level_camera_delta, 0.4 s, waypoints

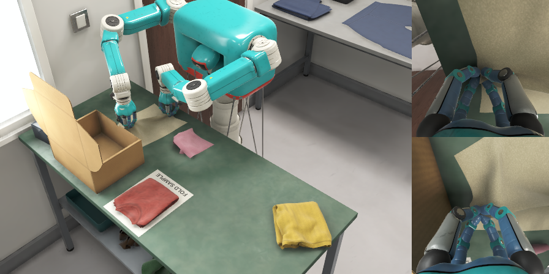R -356 1200 1508, 1 100 2, 100 -1 -7, 0, tips 0 -8 124, 8 0 123, 0 6 123, -5 0 121. L -195 1244 1646, 1 100 3, -7 3 -100, 6, tips 0 11 123, 10 0 124, 0 -9 124, -11 0 123. Base. Camera 1257, -2 64 76, 100 3 0

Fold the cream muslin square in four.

R500500500t500533470i460500457m500460455r537500461 L499503497500500500494t500499500i490500501m500510501r508500500 B500500500
